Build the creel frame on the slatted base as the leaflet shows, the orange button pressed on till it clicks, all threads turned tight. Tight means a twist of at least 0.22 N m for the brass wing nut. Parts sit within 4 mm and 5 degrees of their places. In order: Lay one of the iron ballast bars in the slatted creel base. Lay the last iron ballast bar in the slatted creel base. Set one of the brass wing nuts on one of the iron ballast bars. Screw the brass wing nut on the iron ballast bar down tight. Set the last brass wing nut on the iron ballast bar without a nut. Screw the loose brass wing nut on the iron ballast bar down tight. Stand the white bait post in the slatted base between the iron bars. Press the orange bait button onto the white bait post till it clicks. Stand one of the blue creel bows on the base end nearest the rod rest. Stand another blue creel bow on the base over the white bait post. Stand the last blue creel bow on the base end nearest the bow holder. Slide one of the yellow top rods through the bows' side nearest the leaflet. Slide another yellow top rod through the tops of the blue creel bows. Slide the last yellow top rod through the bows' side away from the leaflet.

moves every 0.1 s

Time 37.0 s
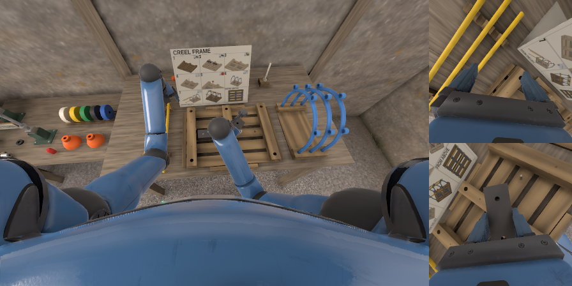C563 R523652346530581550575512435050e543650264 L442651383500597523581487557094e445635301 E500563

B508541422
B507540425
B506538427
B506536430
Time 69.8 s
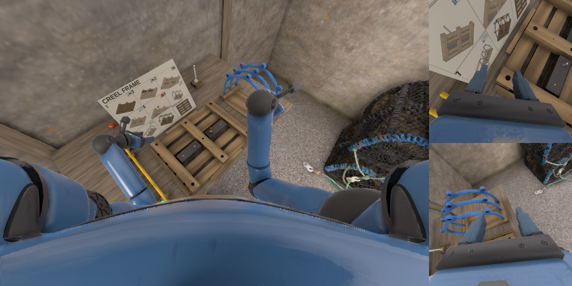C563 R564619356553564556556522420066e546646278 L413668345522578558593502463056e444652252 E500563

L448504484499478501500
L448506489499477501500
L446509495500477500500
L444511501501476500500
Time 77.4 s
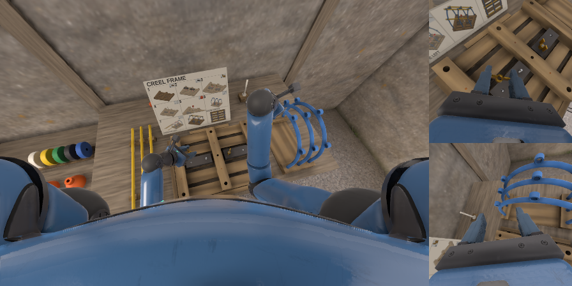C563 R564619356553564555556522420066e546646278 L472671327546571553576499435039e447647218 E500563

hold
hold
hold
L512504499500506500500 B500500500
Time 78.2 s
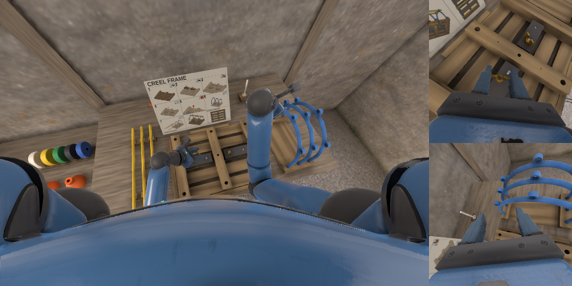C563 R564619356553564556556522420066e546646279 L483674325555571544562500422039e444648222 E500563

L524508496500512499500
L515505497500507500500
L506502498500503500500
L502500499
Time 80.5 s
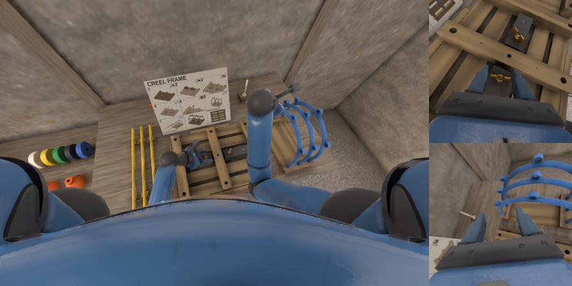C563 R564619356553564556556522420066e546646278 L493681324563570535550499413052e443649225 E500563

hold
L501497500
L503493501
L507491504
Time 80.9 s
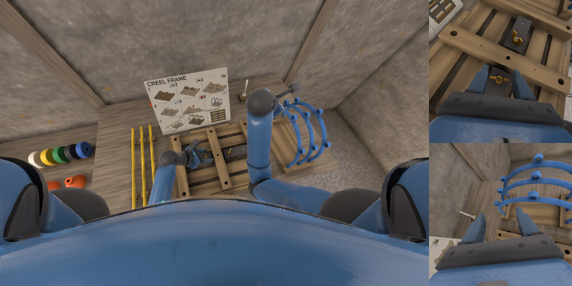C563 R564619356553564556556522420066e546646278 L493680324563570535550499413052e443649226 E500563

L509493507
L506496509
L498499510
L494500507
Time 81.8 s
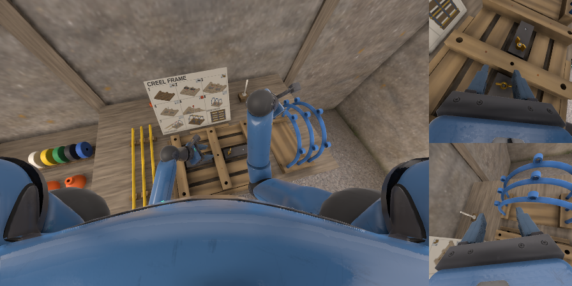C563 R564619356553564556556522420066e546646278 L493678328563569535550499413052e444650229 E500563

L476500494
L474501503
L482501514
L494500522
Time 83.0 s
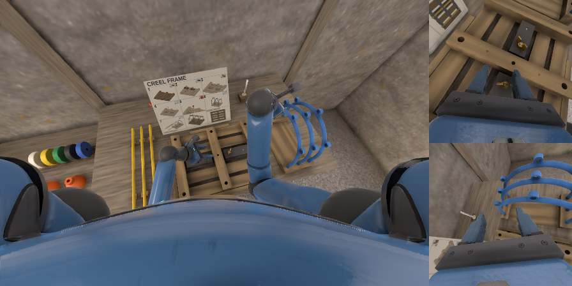C563 R564619356553564556556522420066e546646278 L492678328563569535550499413052e444650229 E500563

L477502495
L475502505
L484501516
L496500523
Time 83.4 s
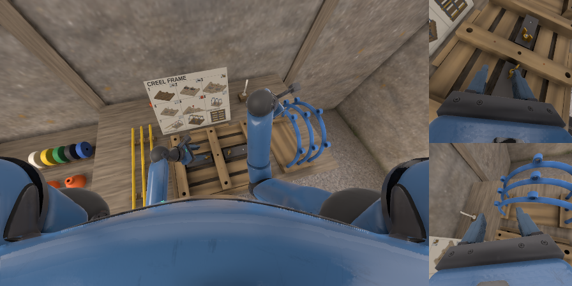C563 R564619356553564556556522420066e546646279 L484679330563569535549499413053e447650230 E500563

L509500520
L518500513
L524501502
L525501493
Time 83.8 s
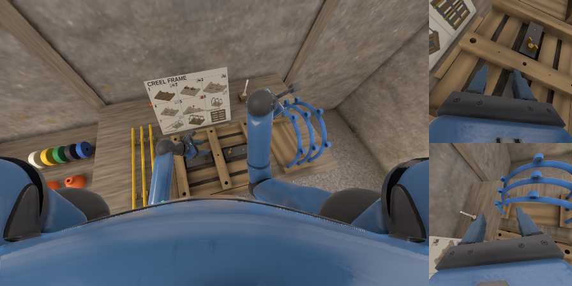C563 R564619356553564556556522420066e546646278 L489678335563570535549499413052e446651236 E500563

L514500483
L501500477
L489500480
L481501487
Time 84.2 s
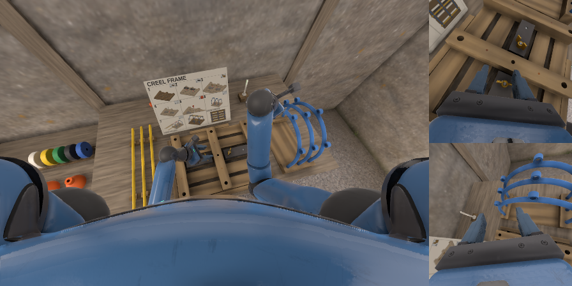C563 R564619356553564556556522420066e546646278 L492678327563569535550499413052e444650229 E500563

L476502498
L476502508
L487500517
L500500523
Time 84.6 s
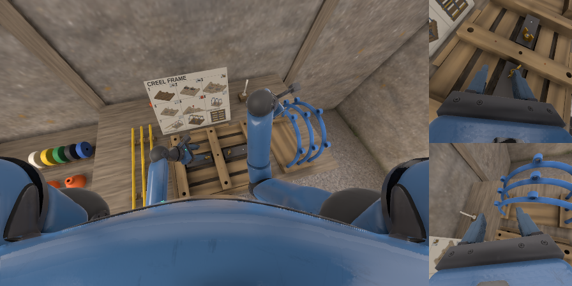C563 R564619356553564556556522420066e546646279 L484679329563569535549499413053e447650231 E500563

L513500519
L520501511
L524501500
L523501491
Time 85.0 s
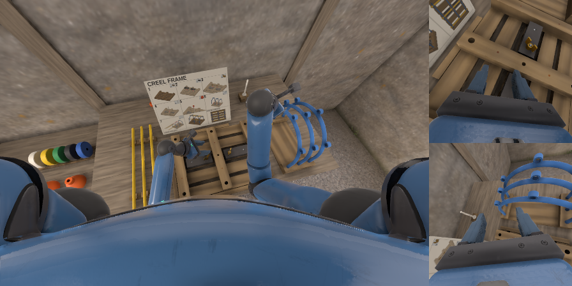C563 R564619356553564556556522420066e546646278 L491679334563570534549499413052e446651236 E500563

L512500483
L498500478
L486500481
L478501489
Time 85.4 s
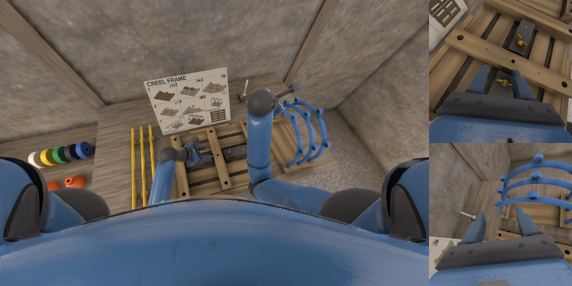C563 R564619356553564556556522420066e546646278 L491679327563569535550499413052e444650228 E500563

L476502500
L478501511
L490500519
L503500522
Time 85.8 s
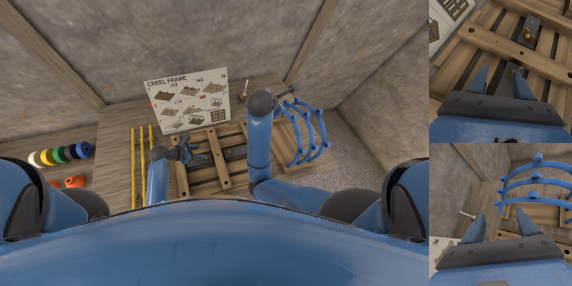C563 R564619356553564556556522420066e546646279 L484679331563569535549499413052e447651231 E500563

L515501517
L523501509
L524501497
L521500488
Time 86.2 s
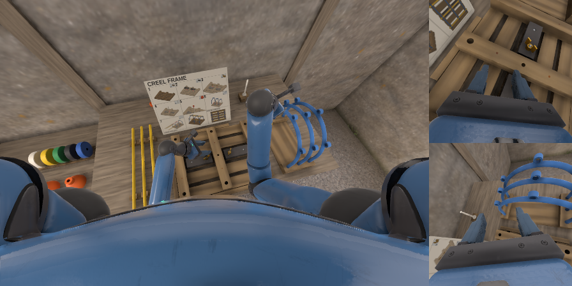C563 R564619356553564556556522420066e546646278 L492679334563570535549499413052e445651235 E500563

L509499481
L497500479
L494500486
hold
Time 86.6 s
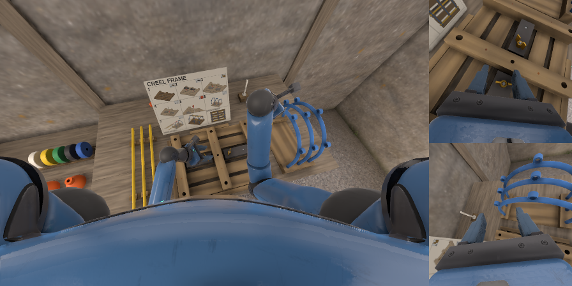C563 R564619356553564556556522420066e546646279 L493679328563569535550499413052e444650229 E500563

hold
hold
L504501499
L508502498500498500500
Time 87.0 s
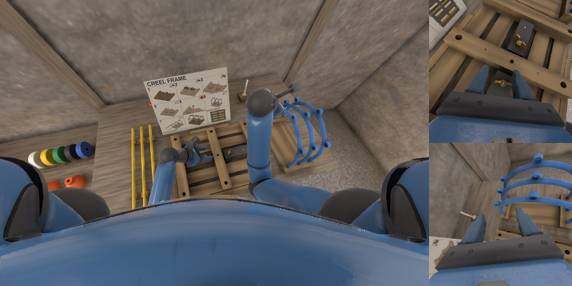C563 R564619356553564556556522420066e546646278 L494679327563570535550499413052e443650229 E500563

L503502496500489500500
L496502493500480501500
L493502493501479501500
L493501496501482500460
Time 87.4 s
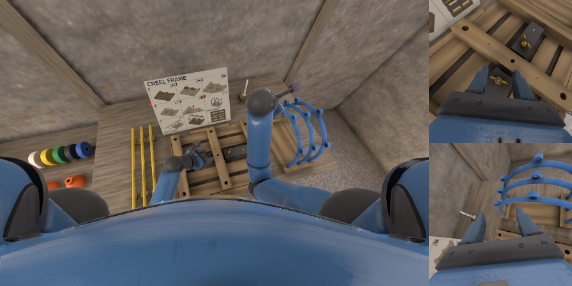C563 R564619356553564556556522420066e546646278 L493680325552570549569500428052e438647221 E500563

L496501499501489499460
L498502500500496500460
hold
L500500500500500500461
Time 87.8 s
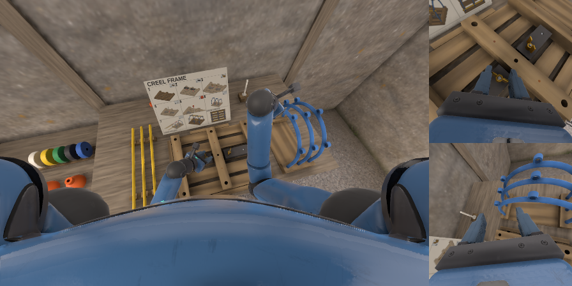C563 R564619356553564556556522420066e546646278 L492681324547570554576500435038e435646218 E500563

hold
hold
L501500500500506500500
L501500500500511500500
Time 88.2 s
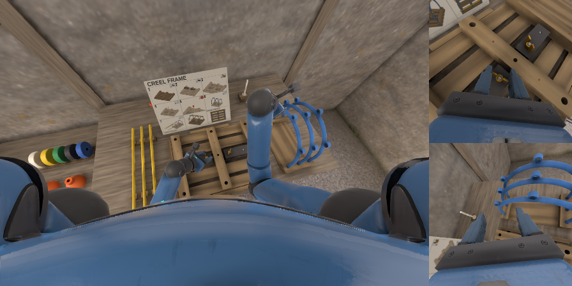C563 R564619356553564556556522420066e546646278 L492681324550569552572500431038e436647219 E500563

L501500500500515500500
L501500499500517500500
L501500499500518500500
L501500499500519500500
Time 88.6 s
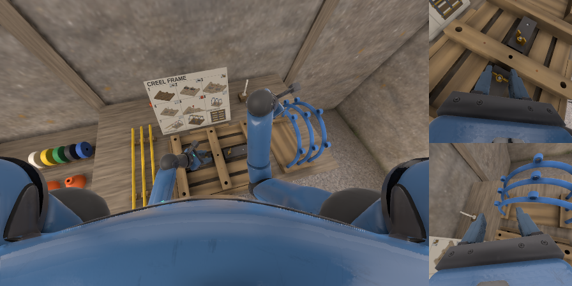C563 R564619356553564556556522420066e546646278 L492681324561569538553499415038e442648222 E500563

L501500499500517500500
L501500499500513500500
L501500500500508500500
hold
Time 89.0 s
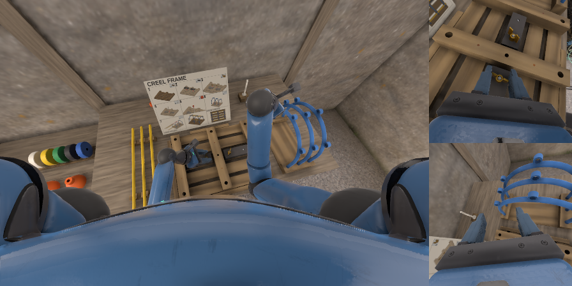C563 R564619356553564556556522420066e546646278 L493681324566569529541499409038e444650228 E500563

L500500500
hold
R500501503500499499474 L500500500500502500514
R498505516499497497500
R496510530499493494500 L499498500
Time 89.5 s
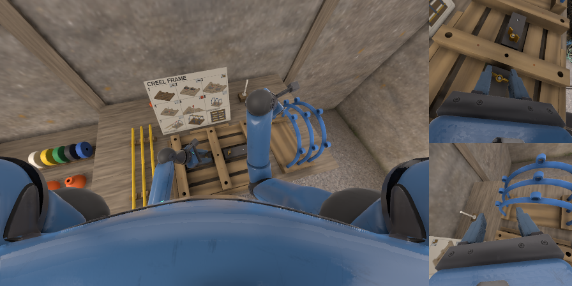C563 R564620359554563556558520421066e546646279 L493681324566569529541499409038e444650228 E500563

R494516541499490492500 L496487498
R493521547499488491500 L490474498500501500500
R491525548499487492500 L478474504500496500500
R490527547499487493500 L466481512500490500500
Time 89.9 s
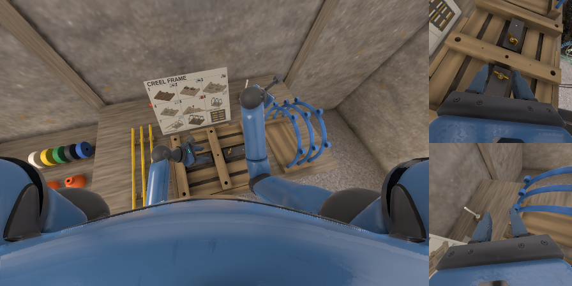C563 R562628376552558562571511430040e546645281 L489673323566569529541499409052e446650228 E500563

R489529548498487494500 L455491517500484500500
R488530547498488495500 L449498518500482501500
R489530544499488496500 L453500514500484501500
R489529543499488497500 L463501510500487500500
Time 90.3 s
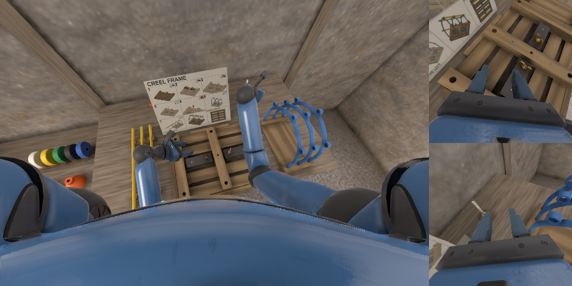C563 R557643400544556570584502446040e546643287 L467670331556569545563500422052e451650229 E500563

R489529542499488498500 L479501505500492500500
R489530543500488499500
R490530544500488500500
R490529542499489500500
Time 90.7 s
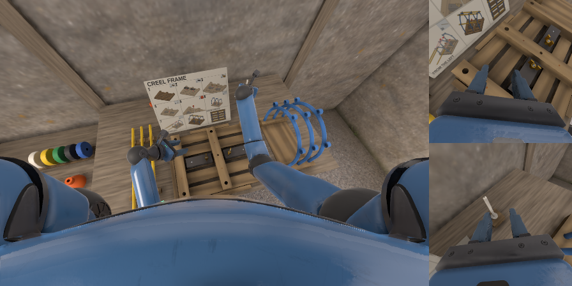C563 R552656419532556576592499462040e546637297 L462670333553569549568500427052e452650230 E500563

R492525534499491501500 L500500500
R494519525500493501500
R496512514500495501500
R498505506500497501500
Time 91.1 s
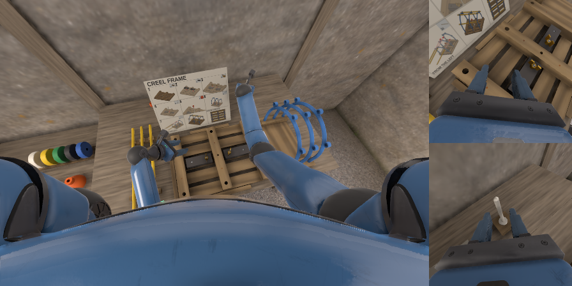C563 R549665430523558578596499472040e547631305 L462670332553569549568500427052e452650229 E500563

R500501502
R500501501
hold
hold
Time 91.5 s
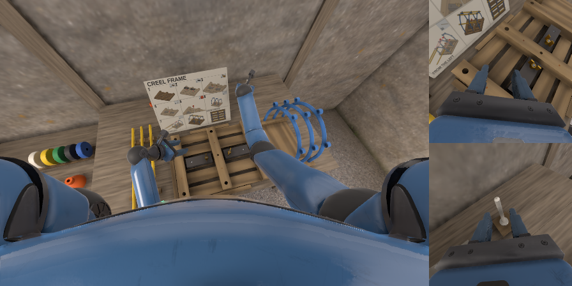C563 R549666431522557579596500473040e547630306 L462670333553569549568500427052e452650230 E500563

hold
R503510506
R505521512
R505524515
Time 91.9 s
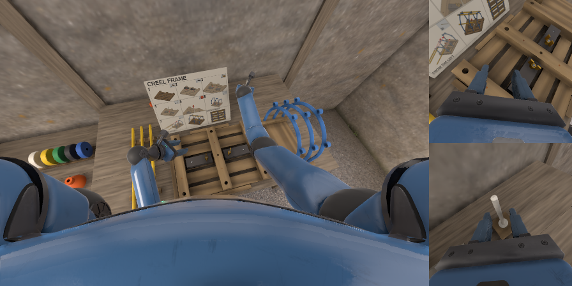C563 R550672435522557579596500473040e547628309 L462670333553569549568500427052e452650230 E500563

R504522514500499500460
R502514509
hold
hold
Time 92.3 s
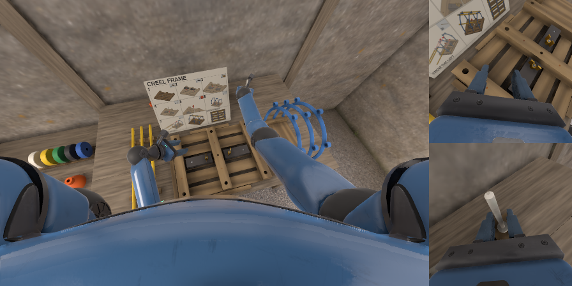C563 R551677438522557579596500474021e547621315 L462670332553569549568500427052e452650229 E500563

R500499499
hold
hold
R500487500
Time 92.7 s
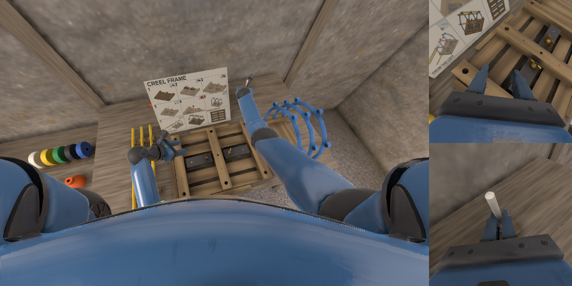C563 R551676438522558579596500474012e547621315 L462670332553569549568500427052e452650229 E500563

R499473499501500500500
R498468493503501501500
R497470484504501502500
R495473474505500503500
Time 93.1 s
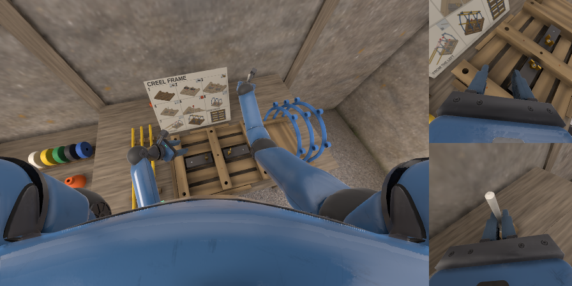C563 R551664435521555581596503473012e547629308 L462670332553569549568500427052e452650230 E500563

R494475465507500504500
R494475458508500504500
R494474454507499504500
R490477453506498504500
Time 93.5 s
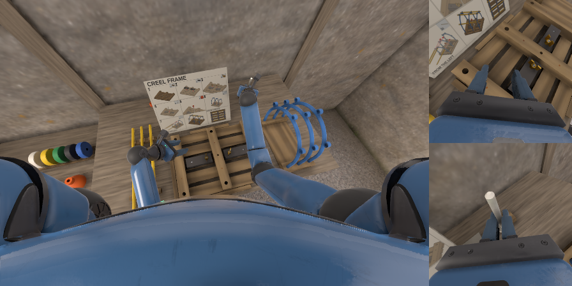C563 R547652414516547587596512475012e549642289 L462670333553569549568500427052e452650230 E500563

R486482454505497503500
R482489456503496502500
R479495457501496501500
R474500457500494500500
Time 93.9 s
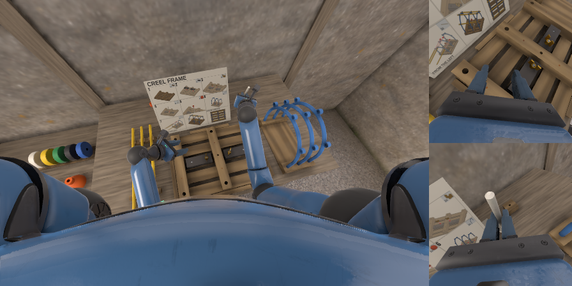C563 R538648394510544589597516482012e549649271 L462670333553569549568500427052e452650230 E500563

R470505457499493499500
R467512457498492499500
R465518457497491498500
R465520455496490497500
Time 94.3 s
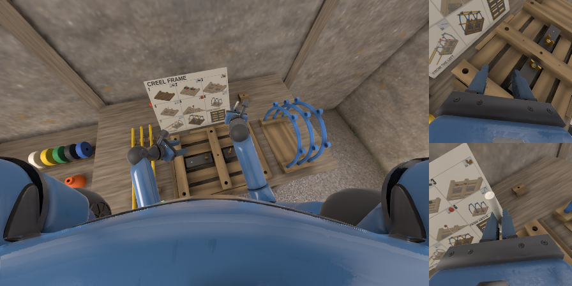C563 R524653374500547588599513494012e552652255 L462670333553569549568500427052e452650230 E500563

R466520452496490496500
R468520450496489496500
R472519448496489496500
R477518445496488495500
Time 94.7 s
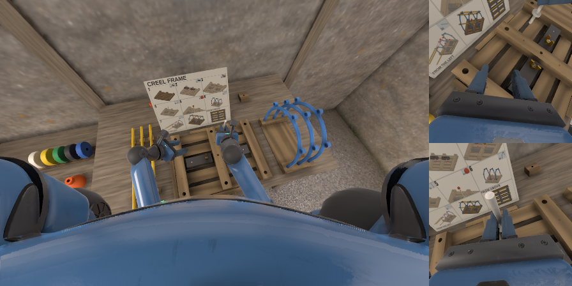C563 R511661351489553584599506509012e559652240 L462670333553569549568500427052e452650230 E500563

R481516444496488495500
R486513451497490496500
R492509462498492496500
R496506477499494497500
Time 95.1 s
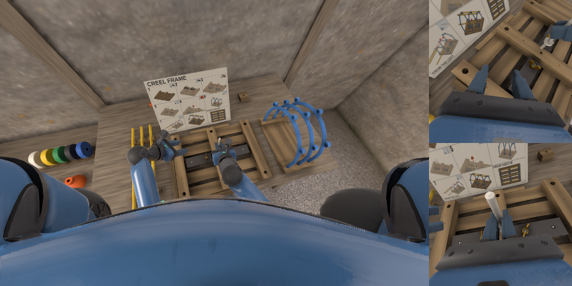C563 R506665333481556580598501522012e571649230 L461670333553569549568500427052e452650230 E500563

R497503489499497499500
R499502496
R499501498
hold
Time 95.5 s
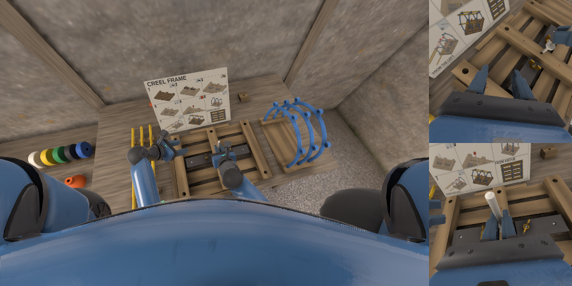C563 R505666330480557579597500524012e574648229 L462670333553569549568500427052e452650230 E500563

R500500500
R500500500500499500500
hold
hold
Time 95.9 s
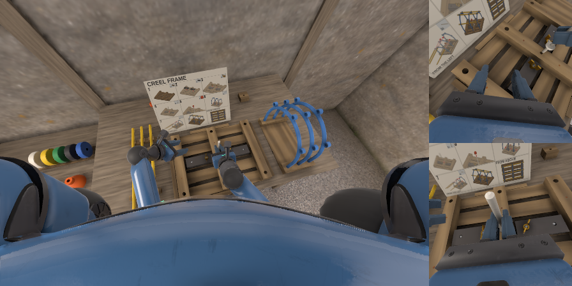C563 R505666330479557579597500525012e574648229 L462670333553569549568500427052e452650230 E500563

R499501501500500499500
R499503501
R499507500
R500511500
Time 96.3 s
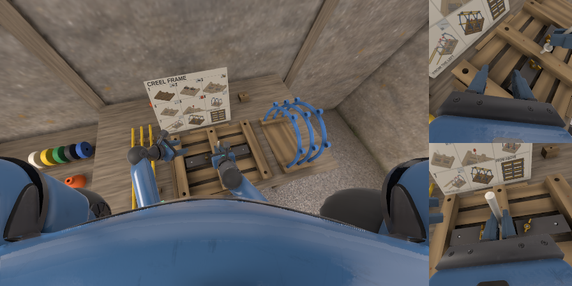C563 R505669330480557579597499525012e574648229 L462670333553569549568500427052e452650230 E500563

R500508500
hold
hold
R500505500
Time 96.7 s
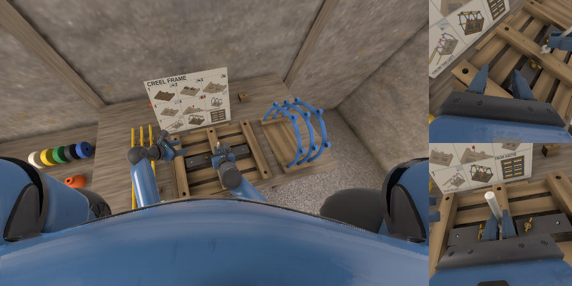C563 R505670330480557579597499525012e574648229 L462670333553569549568500427052e452650230 E500563

R500510500
R500512500
R500511499500500500528
hold
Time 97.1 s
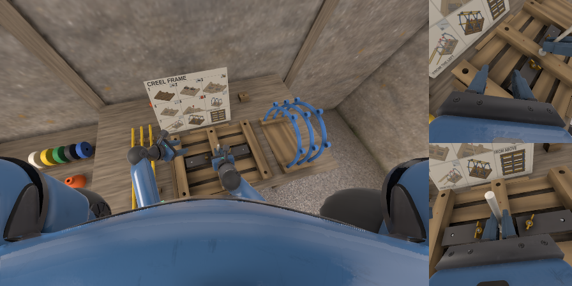C563 R505675330480557579597499525012e574648229 L462670333553569549568500427052e452650230 E500563

hold
hold
hold
hold
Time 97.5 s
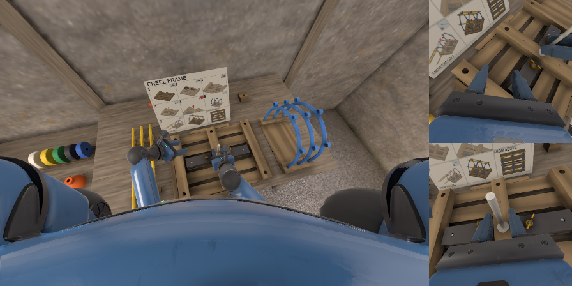C563 R505675330480557579597499525040e574648229 L462670333553569549568500427052e452650230 E500563

hold
hold
hold
hold
R501487496 L487500511500495500503
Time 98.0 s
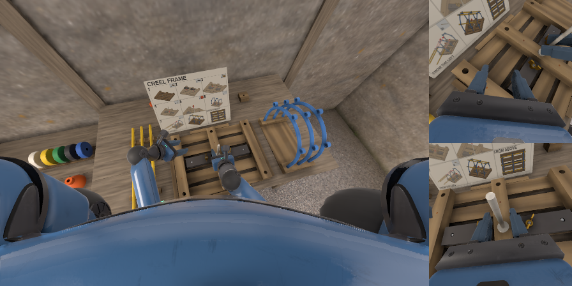C563 R505675330480558579597499525040e574648229 L461670333552569550569500428052e452650230 E500563

R503475490499500500500 L472501524500489499500
R506475480496499500500 L461501531500486499500
R509479471494499500500 L454500533500485499500
R518486472493501500500 L450498531501484499500
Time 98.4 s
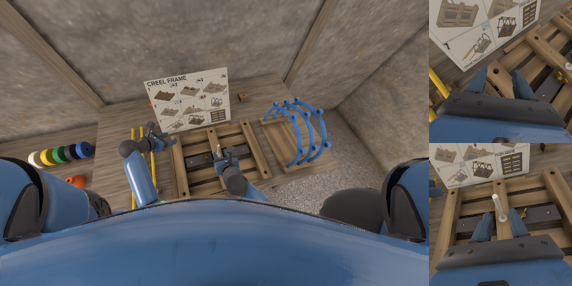C563 R508664320479562575597501526040e580646227 L443670347542568560583498444055e450652240 E500563

R529494480494505500500 L449497528501484499500
R541500495499510500500 L449497527501485499500
R550502508504514499500 L450498527501485499500
R555502509505516499500 L453500528501486499500
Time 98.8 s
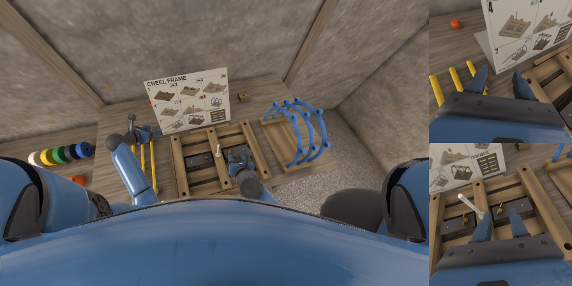C563 R527664319492563578600501510040e584641216 L420669359529567569593497464055e444652252 E500563

R554502505505516499500 L457502530501487500500
R547501501505514498500 L461504533502488500500
R536501499504510498500 L465505535502490499500
R520501499502506499500 L471507539502491500500
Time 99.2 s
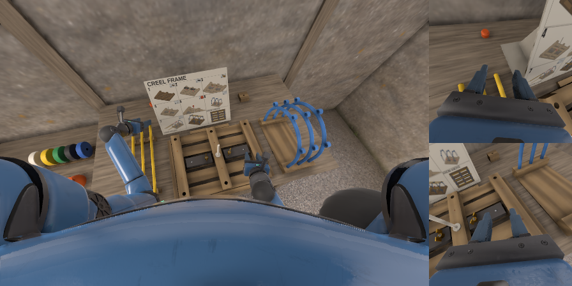C563 R546664319507558581600499492040e580636202 L404671374518564574598496480055e437650264 E500563

L477509544503491500500
R501500500 L484511549503492501500
L490512553503493501500
L495512555503493501500
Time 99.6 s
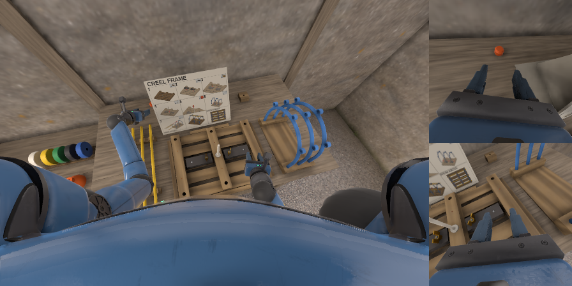C563 R547664319508558581600499491040e580635201 L397677397509561579600497491055e430645278 E500563

L499510554503494502500
L502507546503495503500
L504504535503496502500
L504502522
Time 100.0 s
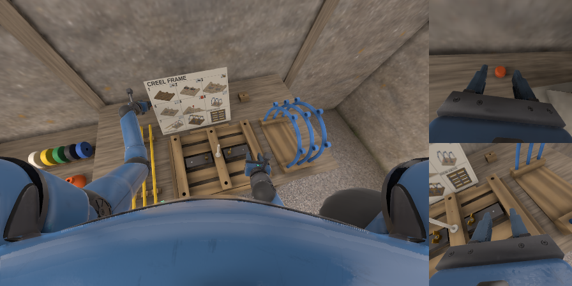C563 R546664319508558581600499491040e580635201 L397679415502558581600499498055e427638293 E500563

L503500511501499501500
L502500504
hold
hold
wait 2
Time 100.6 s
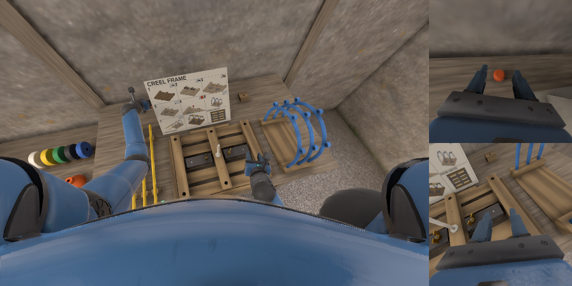C563 R546664319508558581600499491040e580635201 L398680417501558582600500499055e427636295 E500563

L501510506
L502521512
L502524514
L501522513500500500460
